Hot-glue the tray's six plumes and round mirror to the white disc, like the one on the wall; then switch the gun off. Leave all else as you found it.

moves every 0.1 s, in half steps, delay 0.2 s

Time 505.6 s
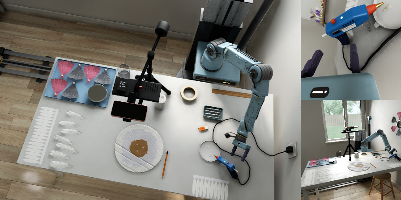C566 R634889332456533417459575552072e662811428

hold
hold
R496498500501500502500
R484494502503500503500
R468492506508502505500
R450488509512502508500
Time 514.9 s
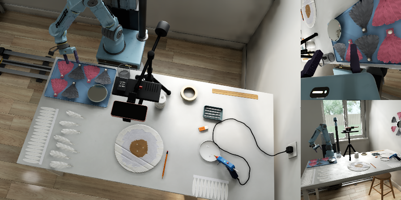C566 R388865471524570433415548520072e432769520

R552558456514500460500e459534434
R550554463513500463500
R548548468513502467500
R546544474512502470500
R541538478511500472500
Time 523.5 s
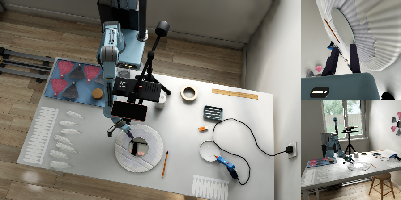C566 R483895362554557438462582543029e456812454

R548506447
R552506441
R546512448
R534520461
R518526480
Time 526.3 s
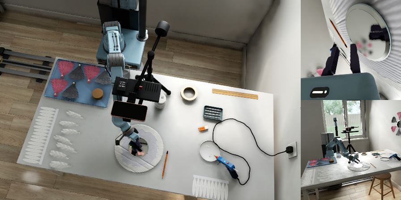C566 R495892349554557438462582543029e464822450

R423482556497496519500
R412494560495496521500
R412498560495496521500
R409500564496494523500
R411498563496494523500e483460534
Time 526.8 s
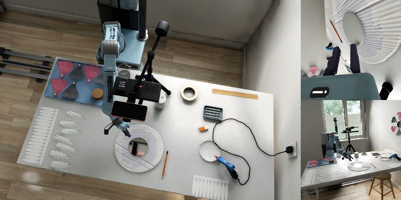C566 R476885363547562437450577539026e458805459

R408500562494496524497
R412500560496496523500
R410500561496496523500
R410500561496496523500
R410500561496496523500
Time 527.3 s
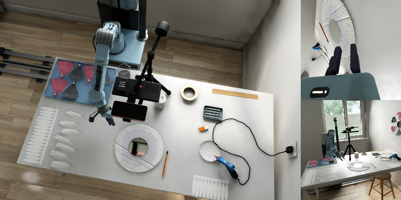C566 R452884380535568436433566533023e452794469

R410502561496496523500
R410502561496496523497
R410504561496496523500
R410504561494496524500
R408506562494496524500
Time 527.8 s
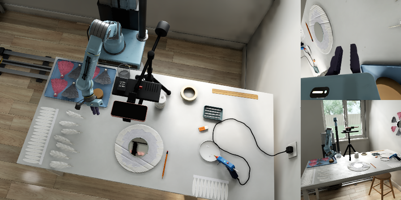C566 R427884397523572434419551528020e445788477

R410506561495494521500
R412506560495496521500e476498505
R410508561496496523500
R414510560496496523500
R408510562495496521500
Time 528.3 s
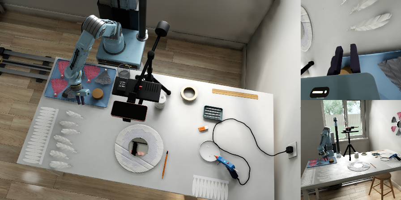C566 R402886415510572431409534522020e438785481

R408508562494496522500
R410508561494496524500
R413510558496496523500
R413510558495496521500
R418508554495498519500
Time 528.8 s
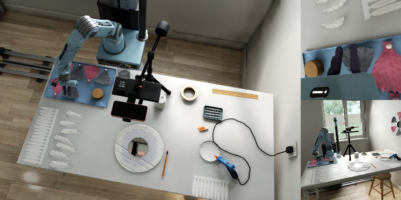C566 R378888431498569428402514517020e428787482

R436504544496498517500
R456504530498498511500
R478502515
R493502505
hold
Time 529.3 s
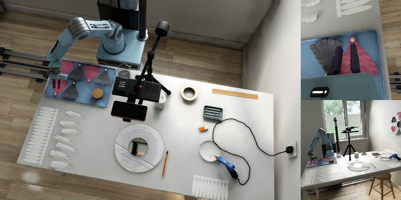C566 R361890443490566425401500514020e416791482

hold
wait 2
R494514485
R488528470498500501500
R487534466e489536466
R492532473
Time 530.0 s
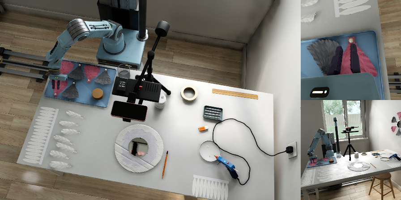C566 R360892441490566425401500514020e415792481

R495528481
R498522490500500500497
R502512495
R507504497
hold
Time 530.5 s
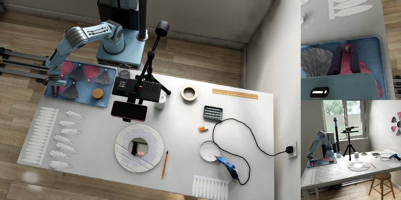C566 R358899436489565425401500514017e412800474

hold
hold
R500500500500500500491
hold
hold
hold
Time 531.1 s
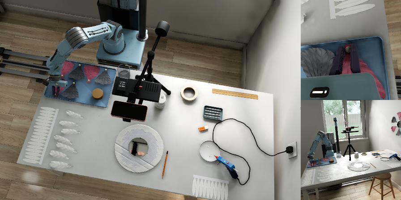C566 R359899436489565425401500514016e413800474

hold
hold
hold
R500500500500500500490
hold
hold
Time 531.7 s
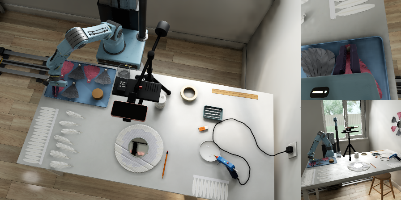C566 R359899436489565425401500514010e413800474

hold
hold
R500470500500500500504
R507442497
R535440484502494499500
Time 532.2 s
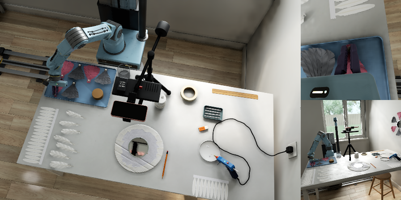C566 R359899436489565425401500514008e413800474

R564456466502488499500
R588470457502486499500
R600482452502484499500
R603488449501482497500
R605488450501482497500
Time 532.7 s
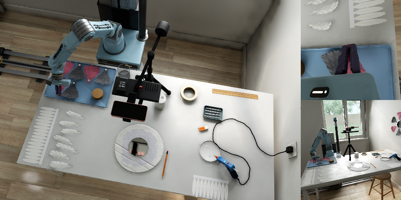C566 R371887430495566425400500507007e424790479

R603490451501482497500
R601490452499482498500
R603490449500482500500
R603490451500484500500
R603494451501484497500e549500494
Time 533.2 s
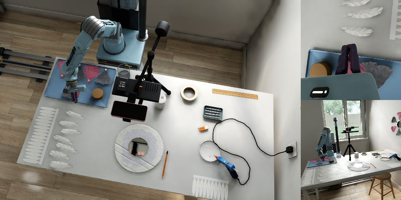C566 R399884416508567426400502491007e438786480

R601496452501484497500
R603498451500482500500
R601500452498484501500
R603502451498484501500
R601502452500484500500
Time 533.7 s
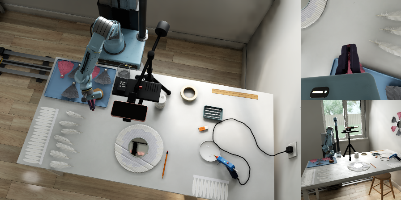C566 R427882402520567429403503475007e451786479

R601502452500484500500
R601506452498484501500
R601506452498484501500
R600506452498486501500
R603508451498486501500
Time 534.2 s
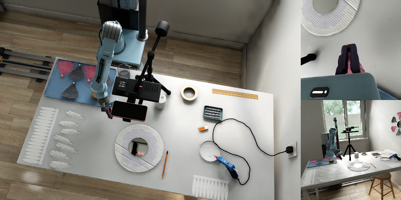C566 R455883388530567432408502461007e461789475

R603510451498486501500
R600512452498486501500
R589520454498486501500e540542471
R565542462498490501500
R535560474
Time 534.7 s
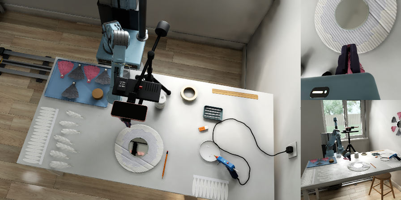C566 R483885375539566436414501449007e471797468

R515558483
R506546493
R499522498
R500508500
hold
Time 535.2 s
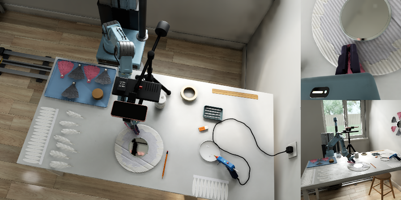C566 R493898369541566437416500445007e478809460

hold
R497502499500500500510
R495500498500500500513
R492498497
R492490497
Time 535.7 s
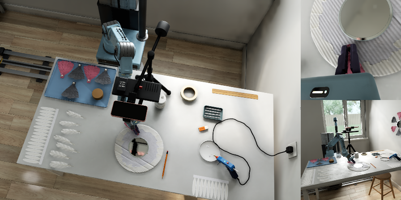C566 R493899368541566437416500445010e478810460

R490472506
R486454518
R484442526
R489442526500498500500
R501460525500494500500
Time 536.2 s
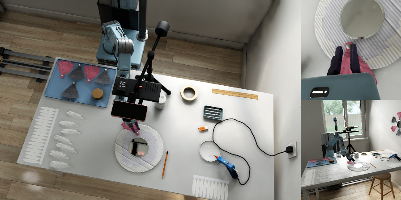C566 R490892370541565437416500445020e476805463

R515484522500490500500
R516498513
hold
hold
hold
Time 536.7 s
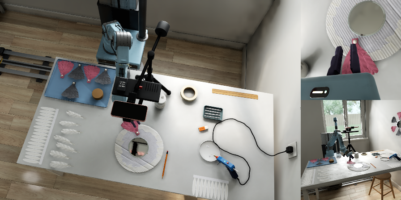C566 R491885376544565439419500441020e474798469

B500498500
B500492500
B500482500
B501472500
B501463500
B500456500
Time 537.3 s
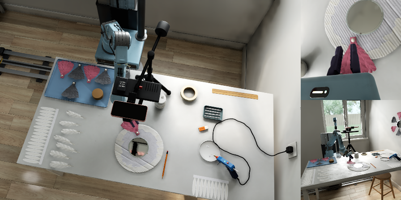C566 R488885376544565439419500441020e471798469

B500449500
B501443500
B501440500
B500436500
B500434500
